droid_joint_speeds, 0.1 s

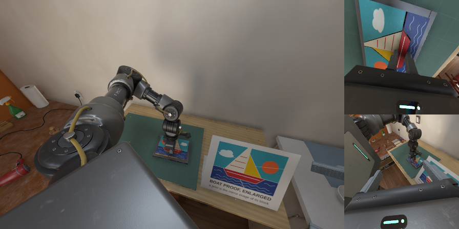R joints 133 51 -124 144 -2 13 -78, 324 -60 1398, -9 91 -41, 100 9 0, 110. L joints 85 54 -117 120 -63 -18 -85, 386 356 987, 0 0 -100, -84 -55 0, 20. Torso joints 929. Base. Camera 108 61 1632, 51 54 -67, 73 -69 0

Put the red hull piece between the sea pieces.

[0.00, 0.00, 0.00, 0.00, 0.00, 0.00, 0.00, 0.00, -0.01, -0.01, 0.00, 0.02, 0.00, -0.02, 0.03, 0.68, 0.000, 0.000, 0.000, 0.00]
